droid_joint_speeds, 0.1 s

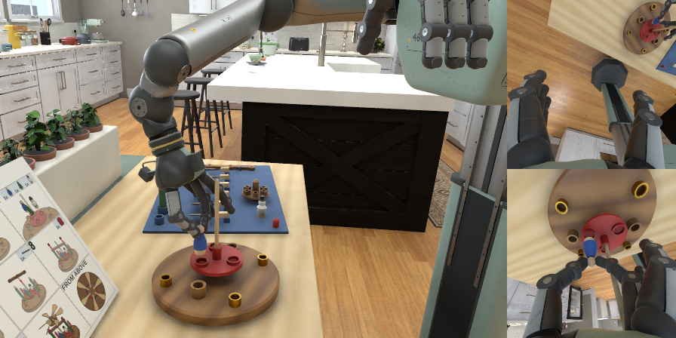R joints 88 -6 -126 40 -63 48 -84, 589 14 140, -31 23 -92, -67 -74 4, 8, tips 0 -14 144, 23 77 145, 0 12 146, -23 78 145. L joints 162 46 -139 121 -79 42 -122, 417 303 478, 0 0 -100, 0 -100 0, 126, tips 0 76 145, 23 -74 147, 0 -74 147, -23 -74 147. Torso joints 821. Base. Camera 683 680 493, -26 -90 -34, -96 27 3

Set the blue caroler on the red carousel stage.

[-0.03, -0.04, -0.04, -0.05, 0.03, 0.03, 0.01, 1.00, 0.000, 0.000, 0.000, 0.000, 0.000, 0.000, 0.000, 0.000, 0.000, 0.000, 0.000, 0.000, 0.01, 0.01, -0.01, 0.00, -0.01, 0.00, -0.02, 0.00, 0.000, 0.000, 0.000, 0.000, 0.000, 0.000, 0.000, 0.000, 0.000, 0.000, 0.000, 0.000, 0.000, 0.000, 0.000, 0.00]
